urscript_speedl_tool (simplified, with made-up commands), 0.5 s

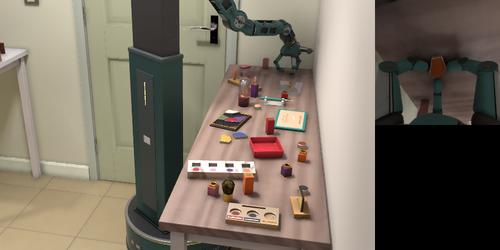R 498 706 2193, 0 100 0, -80 0 -60, 44, tips 0 -30 136, 26 15 136, -26 15 136. Base. Camera 710, 0 41 91, 100 0 0

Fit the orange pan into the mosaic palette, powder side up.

speedl(in_tool([0.001, 0.001, 0.000, 0.00, 0.00, 0.00]), a=5)
rq_move(205)
set_thumb([0.000, 0.015, 0.001])
set_index([-0.014, -0.007, 0.000])
set_middle([0.014, -0.008, 0.000])
set_base([0.000, 0.000, 0.000])
